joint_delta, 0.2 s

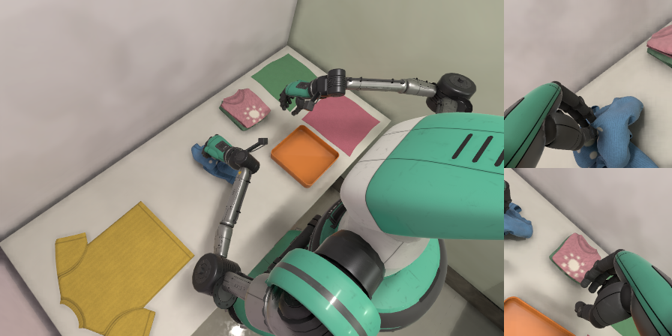R joints 41 81 -43 130 54 -63 47, 446 -271 194, 0 -1 -100, 100 8 0, 21, tips 15 28 125, 21 64 125, 4 64 125, -13 65 122, -28 67 109. L joints 42 16 -64 93 -10 -70 68, 549 -19 67, 31 -1 -95, -95 1 -31, 0, tips 13 -40 125, 21 -55 125, 4 -54 126, -12 -48 122, -27 -50 109. Torso joints 276. Base. Camera 140 344 992, 26 -39 -88, -71 -69 10

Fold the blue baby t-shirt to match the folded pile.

R500500500500500500500499t500500500i500500500m500501500l500501500 L492499507505538480481500t504478491i499511496m500507496r500500500l500501500 B500500500
